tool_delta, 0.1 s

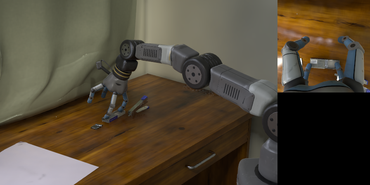R -119 592 1461, -43 89 17, 89 39 25, 97, tips 0 -54 123, 54 0 123, 0 56 123, -61 0 122. Camera 631, 0 35 94, 100 1 0

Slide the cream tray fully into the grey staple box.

R501499499499501499502t500500500i500500500m500502500r500500501
